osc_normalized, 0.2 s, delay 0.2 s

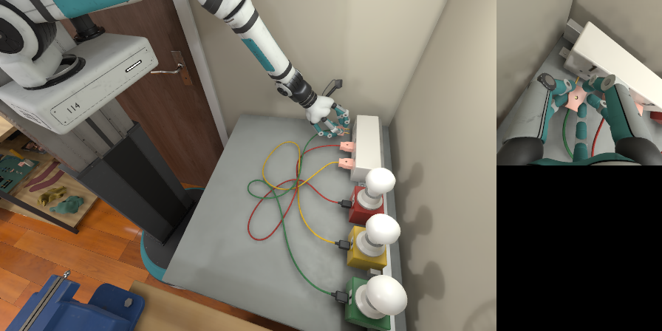R 662 452 51, 69 17 -70, -5 -96 -28, 31, tips 0 -23 145, 21 -7 144, 12 17 144, -11 24 146, -24 -13 146. Camera 743 -192 633, -40 48 -78, 86 48 -15

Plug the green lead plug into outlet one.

[0.029, 0.008, -0.002, 0.000, 0.000, 0.000, 0.79, 0.000, 0.000, 0.000, 0.000, 0.000, 0.000, 0.000, 0.000, 0.000, 0.000, 0.000, 0.000, 0.000, 0.000, 0.000]
